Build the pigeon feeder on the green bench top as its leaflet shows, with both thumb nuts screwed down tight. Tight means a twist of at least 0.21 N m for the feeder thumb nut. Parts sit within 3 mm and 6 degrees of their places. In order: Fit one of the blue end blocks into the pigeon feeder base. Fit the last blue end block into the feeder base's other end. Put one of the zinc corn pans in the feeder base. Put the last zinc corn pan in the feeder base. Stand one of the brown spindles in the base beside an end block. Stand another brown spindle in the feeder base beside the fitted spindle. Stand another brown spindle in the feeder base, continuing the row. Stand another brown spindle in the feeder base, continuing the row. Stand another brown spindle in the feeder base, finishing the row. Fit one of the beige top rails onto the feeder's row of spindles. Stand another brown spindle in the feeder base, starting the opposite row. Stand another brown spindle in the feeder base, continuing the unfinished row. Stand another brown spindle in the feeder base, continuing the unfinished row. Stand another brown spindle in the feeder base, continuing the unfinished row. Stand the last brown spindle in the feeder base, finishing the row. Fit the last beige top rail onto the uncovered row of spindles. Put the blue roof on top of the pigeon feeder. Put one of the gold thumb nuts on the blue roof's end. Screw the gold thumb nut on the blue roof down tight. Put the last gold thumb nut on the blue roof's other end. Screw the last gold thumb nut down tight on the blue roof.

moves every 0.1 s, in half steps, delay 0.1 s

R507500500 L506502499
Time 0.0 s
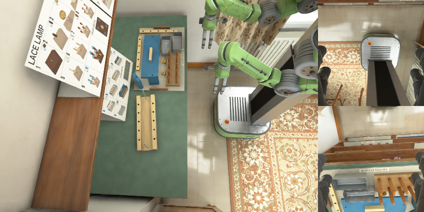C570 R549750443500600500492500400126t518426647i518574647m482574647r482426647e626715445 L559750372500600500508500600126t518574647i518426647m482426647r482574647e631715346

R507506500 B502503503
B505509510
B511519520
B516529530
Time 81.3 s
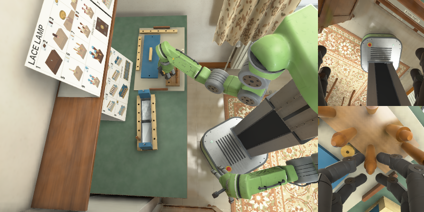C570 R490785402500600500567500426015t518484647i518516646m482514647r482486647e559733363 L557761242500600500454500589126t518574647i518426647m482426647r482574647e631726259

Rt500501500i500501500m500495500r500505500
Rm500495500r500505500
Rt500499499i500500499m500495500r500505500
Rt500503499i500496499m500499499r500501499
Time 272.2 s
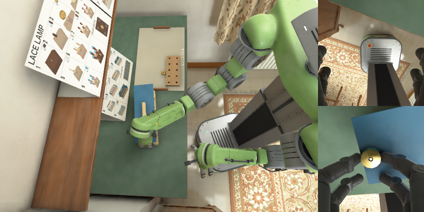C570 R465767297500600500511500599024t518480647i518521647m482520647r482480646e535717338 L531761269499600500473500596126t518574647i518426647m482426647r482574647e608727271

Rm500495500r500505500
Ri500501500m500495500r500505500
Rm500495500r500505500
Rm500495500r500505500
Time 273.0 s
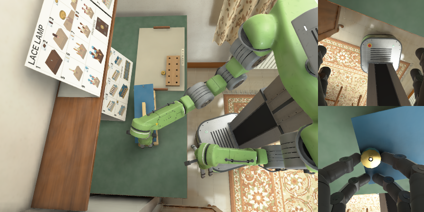C570 R465767297500600500511500599026t518479647i518521647m482508647r482492647e535717338 L531761269499600500473500596126t518574647i518426647m482426647r482574647e608727271

Rt500510497i500486496m500488494r500511494
Rt500516494i500478492m500480489r500519489
Rt500517493i500477490m500478487r500522488
R507500504500504500500m500479488
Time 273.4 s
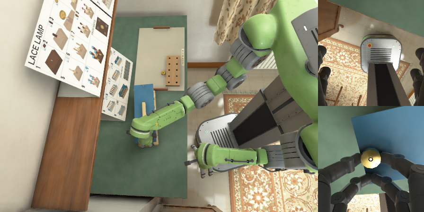C570 R465767297500600500511500599021t518481646i518519646m482505646r482494645e535717338 L531761269499600500473500596126t518574647i518426647m482426647r482574647e608727271

R506500501500518500500
R504500498500540500500
R501500494502566501500e460490478
R500500493502588501500
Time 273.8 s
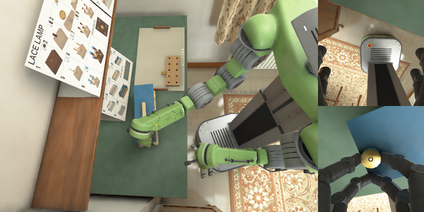C570 R465767296500600500530500595021t518482646i518519646m482505646r482495645e535718338 L531761269499600500473500596126t518574647i518426647m482426647r482574647e608727271

R498500492500600500500
R494500494500602500500
R493498496500602500500
R494498499500602500500
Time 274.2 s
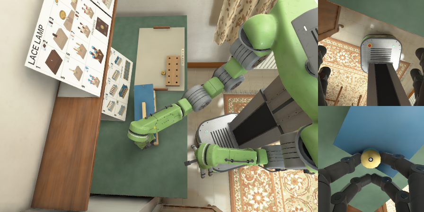C570 R463767294500600500584500554021t518482646i518519646m482505646r482495645e533719336 L531761269499600500473500596126t518574647i518426647m482426647r482574647e608727271

R492498502499602502500
R492498505502602501500
R493498507502602501500
R494498510500602500500
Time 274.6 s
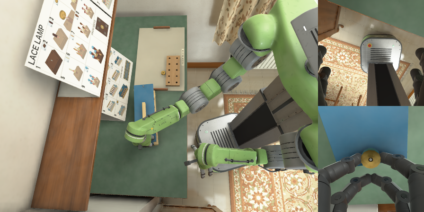C570 R460767293500600500597500476021t518482646i518519646m482505646r482495645e529721334 L531761269499600500473500596126t518574647i518426647m482426647r482574647e608727271

R494498513500602500500
R497498517500600500500
R498498518500600500500
R500498519502602501500
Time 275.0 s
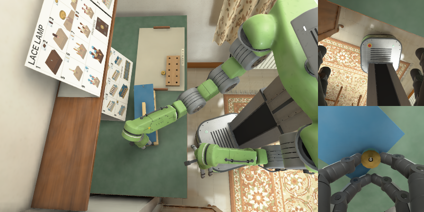C570 R457767295500600500564500424021t518482646i518519646m482505646r482495645e527722334 L531761269499600500473500596126t518574647i518426647m482426647r482574647e608727271

R504496521502602501500
R505496522500602500500
R510496522500602500500
R512496522500600500500
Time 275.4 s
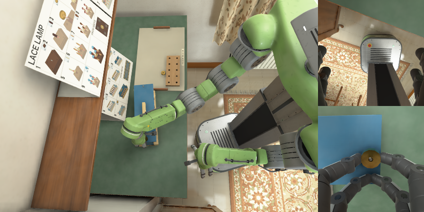C570 R456767298500600500488500401021t518482646i518519646m482505646r482495645e526726336 L531761269499600500473500596126t518574647i518426647m482426647r482574647e608727271

R515496521500600500500
R516496519500602500500
R520496517501602498500
R523496516501600498500
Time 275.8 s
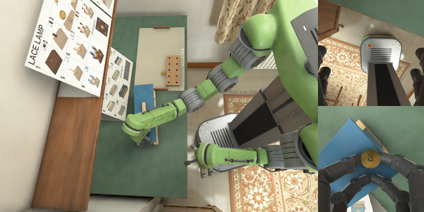C570 R457767301499600500432499427021t518482646i518519646m482505646r482495645e527728337 L531761269499600500473500596126t518574647i518426647m482426647r482574647e608727271

R523494512500600500500
R524494510500598500500
R523494509500580500500
R519494507500558500500t501512496i499483494m500484492r500516492
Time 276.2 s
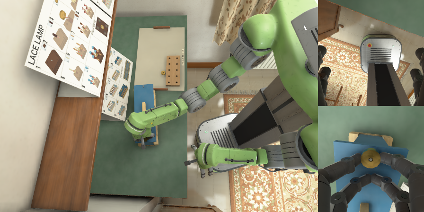C570 R460767302499600500401499487021t518482646i518519646m482505646r482495645e529731338 L531761270499600500473500596126t518574647i518426647m482426647r482574647e608727271

R515494507500532500500t500504499i500494499m500494498r500506498
Rt500499500i500501500m500501500r500499500
Rt500499500i500501500m500501500r500499500
Rt500499499i500502499m500502499r500499499
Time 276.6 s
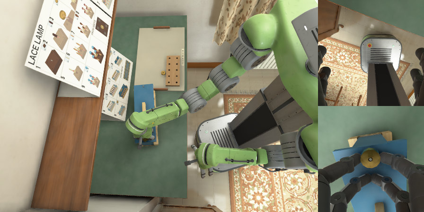C570 R461767302499600500400499507024t518480647i518520647m482506646r482493646e529732338 L531761269499600500473500596126t518574647i518426647m482426647r482574647e608727271

Rt500498499i500502499m500502499r500498499
Rt500495500i500506500m500507500r500493500
Rt500490501i500508501m500516501r500484501
Rt500493501i500506501m500517501r500484501
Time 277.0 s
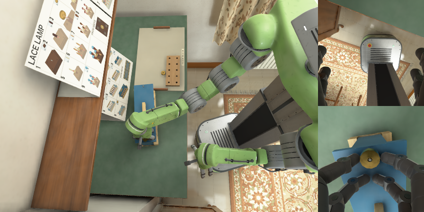C570 R461767302499600500400499507031t518476646i518524646m482511646r482489646e529732338 L531761269499600500473500596126t518574647i518426647m482426647r482574647e608727271

Rt501495500i500502500
R512494507501496498500t501498500i500499500m500508500
R507492507501478498500t501500500m500505500r500497500
R504492505500456500500t500502500
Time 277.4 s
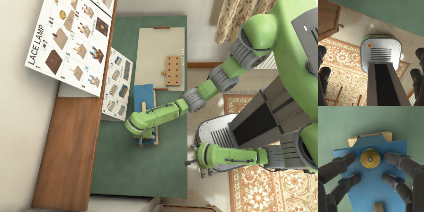C570 R461767302500600500400500505041t519469647i518527647m482526647r482475646e529732338 L531761269499600500473500596126t518574647i518426647m482426647r482574647e608727271

R500492504500428500500t500504500m500501500
R496492502502404501500m500499500
R496492500502390501500m500498500
R498494496502388501500t500501500
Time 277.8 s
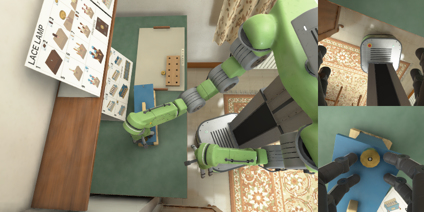C570 R458766301499600500413499452037t519473647i518526647m482527647r482474646e528730337 L531761269499600500473500596126t518574647i518426647m482426647r482574647e608727271

R499496494501388498500
R501498491501388498500
R504498490500390500500
R506498490499390502500
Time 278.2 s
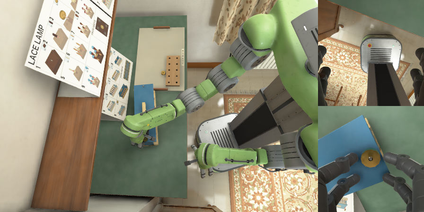C570 R457766299500600500473500404036t519474647i518526647m482526647r482474646e526726336 L531761269499600500473500596126t518574647i518426647m482426647r482574647e608727271

R511498490500388500500
R514498490502388501500
R516498489502388501500
R519500493500388500500
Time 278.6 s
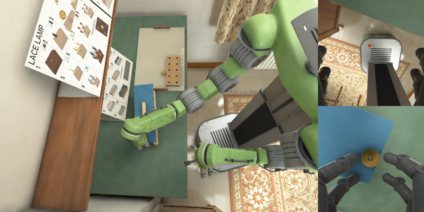C570 R457766295500600500549500413036t519474647i518526647m482526647r482474646e526723334 L531761269499600500473500596126t518574647i518426647m482426647r482574647e608727271

R521498496500388500500
R523498498500388500500
R523500500500390500500
R524500503500390500500
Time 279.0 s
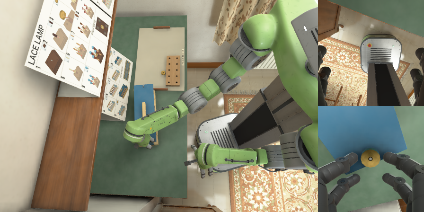C570 R460766293500600500597500474036t519474647i518526647m482526647r482474646e528721334 L531761269499600500473500596126t518574647i518426647m482426647r482574647e608727271

R525500506500388500500
R523502509502388501500
R520502513502388501500
R519502514500390500500
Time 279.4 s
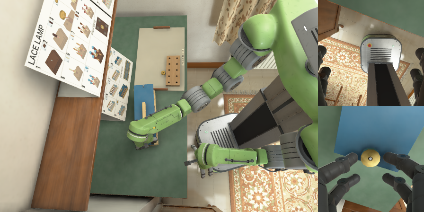C570 R463766294499600500587500550036t519474647i518526647m482526647r482474646e532720335 L531761269499600500473500596126t518574647i518426647m482426647r482574647e608727271

R517500518500390500500
R513502520500392500500
R511504516500412500500
R509506512500436500500
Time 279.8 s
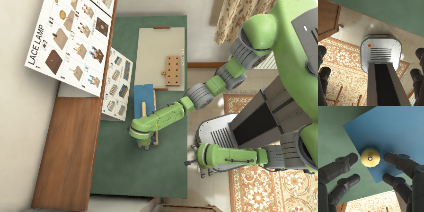C570 R465766297500600500522500598036t519474647i518526647m482526647r482474646e535718338 L531761269499600500473500596126t518574647i518426647m482426647r482574647e608727271

R508506510500466500500
Re471470487
Re469470486
Re467474485
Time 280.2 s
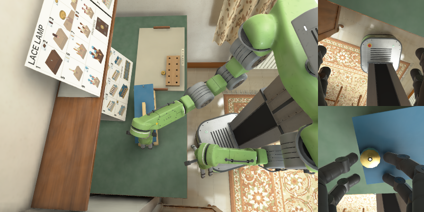C570 R465767297500600500507500600036t519474647i518526647m482526647r482474646e536717338 L531761269499600500473500596126t518574647i518426647m482426647r482574647e608727271

Re467478485
Re467480485
Re467480485
L506502501
R507502504500496500500
R507502504502494501500t500503500i500497500m500497500r500502500
R507502504502494501500t500505500i500495500m500495500r500504500
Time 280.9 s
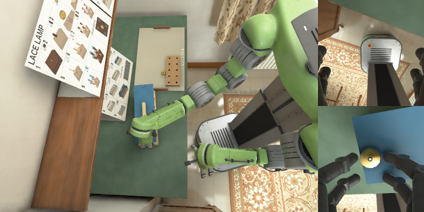C570 R465767297500600500506500600036t519474647i518526647m482526647r482474646e536716339 L531761269499600500473500596126t518574647i518426647m482426647r482574647e608727271

Rt500505500i500495500r500504500
Rt500505500i500495500m500495500r500504500
Rt500505500i500495500m500495500r500504500
Rt499500500i500495500m500495500r500504500
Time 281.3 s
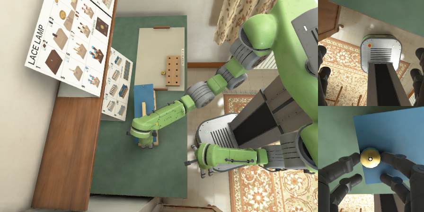C570 R466767297500600500504500600026t519479647i518521647m482521646r482478646e536716338 L531761269499600500473500596126t518574647i518426647m482426647r482574647e608727271

Rt500499500i500499500m500495500r500504500
Ri500500499m500495500r500504500
R505502503m500495500r500504500
Rm500495500r500504501
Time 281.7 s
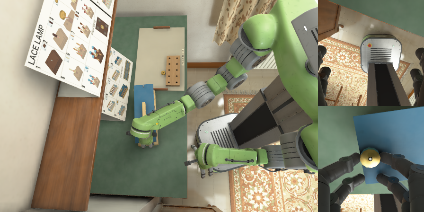C570 R466767298500600500504500600026t519478647i518520647m482515647r482483646e536716338 L531761269499600500473500596126t518574647i518426647m482426647r482574647e608727271

Rm500495500r500504500
Ri500501500m500495500r500505500
Rm500495500r500503500
Rm500495500r500501500
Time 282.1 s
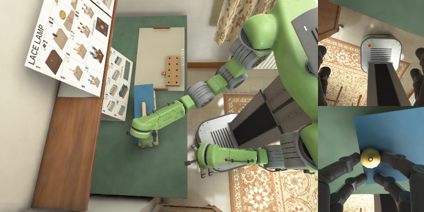C570 R465767297500600500504500600026t519479647i518521646m482510647r482486647e536716338 L531761269499600500473500596126t518574647i518426647m482426647r482574647e608727271

Rt500504499i500497500m500497499r500504499 L505502503
Rt500507498i500491498m500493496r500510496
Rt500507498
Rt500508498i500490497m500493497r500509496
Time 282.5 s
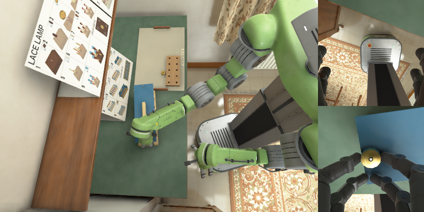C570 R465767297500600500504500600024t519480647i518520646m482505645r482490646e536716338 L531760269499600500473500596126t518574647i518426647m482426647r482574647e608727271

R507500504500504500500t500509497i500489496m500492496r500509496
R506500501500518500500i500488496m500491496r500510496
R506500499500538500500t500510496i500486495m500490495r500512495
R503500495500566500500t500511496i500485495m500489495r500513495
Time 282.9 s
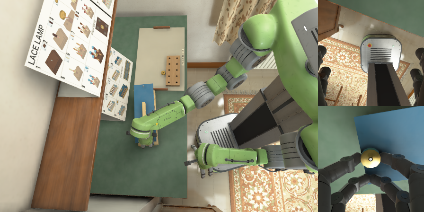C570 R465767297500600500509500600022t519481647i518519646m482504645r482492645e536716338 L531761269499600500473500596126t518574647i518426647m482426647r482574647e608727271

R501500491500588500500t500512496i500484495m500487494r500514494
R498500492500600500500t500513495i500483494m500486493r500515493
R497500493500602500500t500514495i500482493m500485492r500516492
R495500497500602500500t500515494i500480492m500484491r500517491
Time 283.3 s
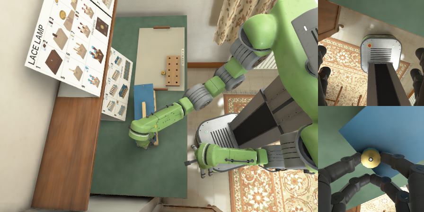C570 R464767295500600500560500580021t519481647i518519646m482504645r482493645e534718336 L531760269499600500473500596126t518574647i518426647m482426647r482574647e608727271

R494500499501602503500i500479491m500482490r500518490
R493500500501602503500t500517494i500478491m500481490r500519490
R493498503500600500500
R491498506500600500500
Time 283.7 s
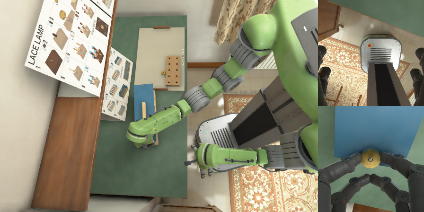C570 R461767293500600500599500511021t518481647i518518646m482503645r482493645e530721334 L531761269499600500473500596126t518574647i518426647m482426647r482574647e608727271

R492500509500602500500
R494498513500602500500
R496498514500600500500
R497498517500600500500
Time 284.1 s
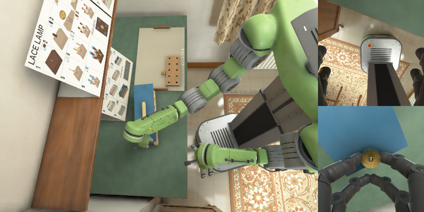C570 R458767294500600500582500443021t518482647i518519646m482503645r482493645e527722334 L531761269499600500473500596126t518574647i518426647m482426647r482574647e608727271

R500498519500602500500
R502498520502602501500
R505498519502600501500
R508498521500600500500
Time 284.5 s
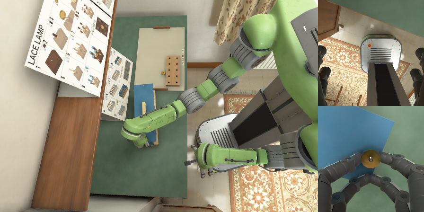C570 R457767296500600500533500406021t518482647i518519646m482503645r482493645e526724334 L531760269499600500473500596126t518574647i518426647m482426647r482574647e608727271

R511498521500600500500
R513498520500602500500
R516498519500598500500
R516498517500580500500
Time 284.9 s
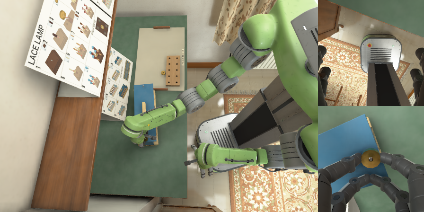C570 R457767299500600500463500407021t518482647i518519646m482503645r482493645e526727336 L531760269499600500473500596126t518574647i518426647m482426647r482574647e608726271

R513498513500556500500t500512495i499483493m500486493r500515493
R511496509500530500500t500504499i500494498m500495498r500505498
R510496506t500499500i500501500m500501500r500499500
Rt500499500i500501500m500501500r500499500
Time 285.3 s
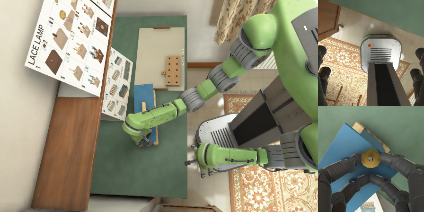C570 R458767301500600500427500432022t518481647i518519647m482504645r482492646e527729337 L531760269499600500473500596126t518574647i518426647m482426647r482574647e608727271

Rt500499500i500502500m500502500r500499500
R510498506t500498500i500502500m500502500r500498500
Rt500495500i500505500m500507500r500493500
Rt500490499i500509500m500518501r500485500
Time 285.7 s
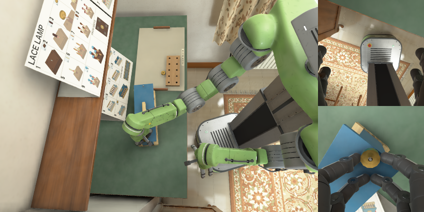C570 R458767301500600500427499432027t518479647i518522647m482506645r482490646e527729337 L531760269499600500473500596126t518574647i518426647m482426647r482574647e608727271

Rt501490499i500506500m500518501
Rt501492499i500502500r500490501
R507496507501498498500t500501500i500499500
R507494504501480498500t500505500i500498500m500503500
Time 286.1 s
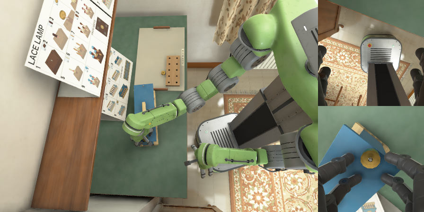C570 R458767301500600500427500432044t519468646i518528647m482524646r482476646e527729337 L531760269499600500473500596126t518574647i518426647m482426647r482574647e608727271

R506492501502456501500r500498500
R505492496502426501500t500503500
R502494492500402500500
R504496490500392500500
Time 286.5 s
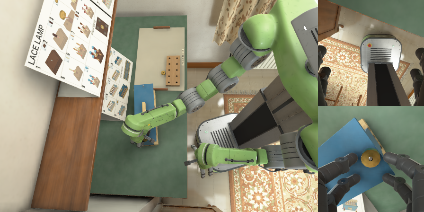C570 R457766299500600500466500406036t519474646i518526647m482526646r482474647e526726336 L531760269499600500473500596126t518574647i518426647m482426647r482574647e608727271

R506496490500388500500
R511498490500388500500
R514498490500388500500
R518498490502388501500
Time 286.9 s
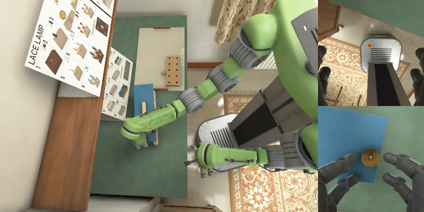C570 R457766296500600500534500406036t519474646i518526647m482526646r482474647e526724335 L531761269499600500473500596126t518574647i518426647m482426647r482574647e608727271

R519498493502388501500
R521500496500388500500
R523500498500388500500
R523500500500388500500
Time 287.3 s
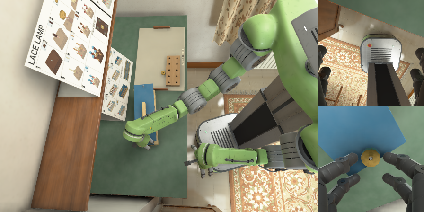C570 R459766294500600500591500458036t519474646i518526647m482526646r482474647e528722334 L531760269499600500473500596126t518574647i518426647m482426647r482574647e608726271

R522500502500388500500
R524500507500390500500
R523502509502392501500
R519504512502412501500
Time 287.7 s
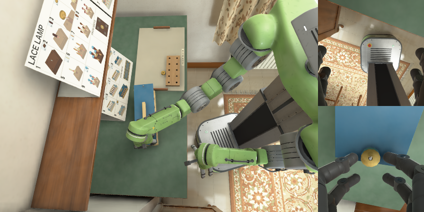C570 R463766294500600500590500543036t519474646i518526647m482526646r482474647e532720335 L531761269499600500473500596126t518574647i518426647m482426647r482574647e608726271

R515506509501436498500
R511506509501466498500e475476491 Le463504499
R506502506500488500500
hold
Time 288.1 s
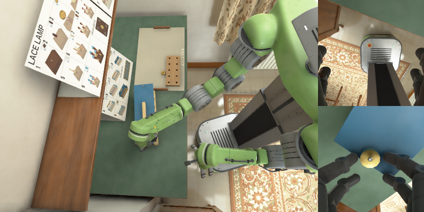C570 R464767294500600501573499568036t519474646i518526647m482526646r482474647e533719336 L531760269499600500473500596126t518574647i518426647m482426647r482574647e608727271

R507502504
R507500504500500500500
R509502505500492500500
R509502505500484500500t500502500i500497500m500498500r500503500
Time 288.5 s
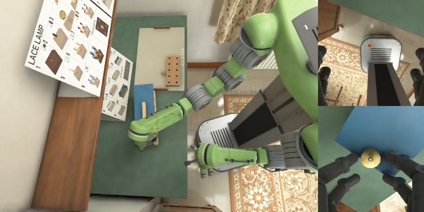C570 R464767294500600500573500568036t519474646i518526647m482526646r482474647e533718336 L531760269499600500473500596126t518574647i518426647m482426647r482574647e608727271

Rt500504500i500495500m500496500r500505500
Rt500504500i500495500m500496500
Rt500504500i500495500m500496500r500505500
Rt500504500i500495500m500496500r500505500
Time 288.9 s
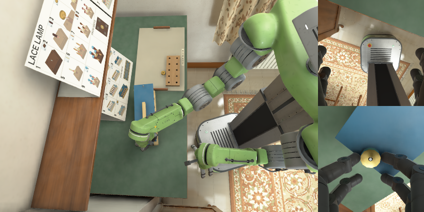C570 R464767294500600500568500573028t519478646i518522647m482523646r482478646e533718336 L531760269499600500473500596126t518574647i518426647m482426647r482574647e608727271

R505502503500498500500t500504500i500495500m500496500r500505500
Rt500499500i500499500m500496500r500505500
R507502504m500496500r500505500
Rm500496500r500505500
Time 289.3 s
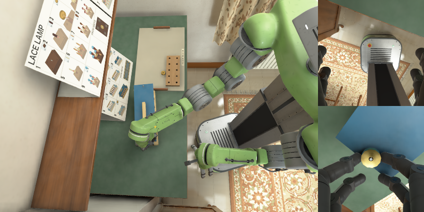C570 R464767294500600500568500573025t519479646i518521647m482518646r482484647e533718336 L531760269499600500473500596126t518574647i518426647m482426647r482574647e608727271

Rm500496500r500505500
Rm500496500r500505500
Rm500496500r500505500
Rm500496500r500505500
